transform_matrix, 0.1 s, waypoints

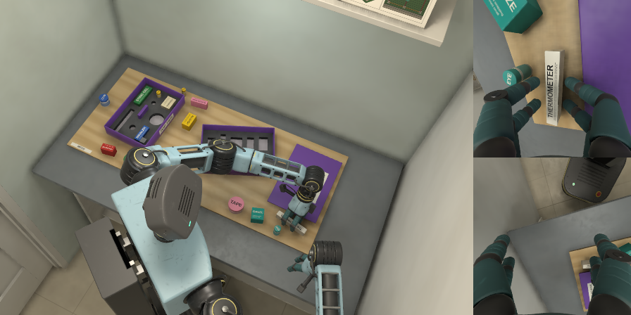R 380 -239 200, 0 0 -100, -33 95 0, 112, tips 19 -66 131, 19 66 131, -19 66 131, -19 -66 131. L 486 -11 39, -30 -12 -95, 87 36 -32, 33, tips 19 25 131, 19 -24 131, -19 -24 131, -19 24 131. Base. Camera -50 -452 1555, 28 43 -86, 87 -50 3
right matrix: -0.945 -0.327 0.000 0.380 -0.327 0.945 0.003 -0.239 -0.002 0.003 -1.000 0.200; gripper: 0.112; thumb: 0.019 -0.066 0.131; index: 0.019 0.066 0.131; middle: -0.019 0.066 0.131; ring: -0.019 -0.066 0.131
left matrix: -0.381 0.875 -0.299 0.486 0.925 0.360 -0.123 -0.011 0.001 -0.323 -0.946 0.039; gripper: 0.033; thumb: 0.019 0.025 0.131; index: 0.019 -0.024 0.131; middle: -0.019 -0.024 0.131; ring: -0.019 0.024 0.131
base: 0.000 0.000 0.000

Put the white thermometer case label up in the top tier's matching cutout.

right matrix: -0.946 -0.325 0.002 0.380 -0.325 0.946 0.006 -0.238 -0.003 0.005 -1.000 0.200
left matrix: -0.372 0.878 -0.301 0.486 0.928 0.351 -0.122 -0.012 -0.002 -0.324 -0.946 0.039; gripper: 0.017; thumb: 0.019 0.015 0.131; index: 0.019 -0.014 0.131; middle: -0.019 -0.019 0.131; ring: -0.019 0.015 0.131
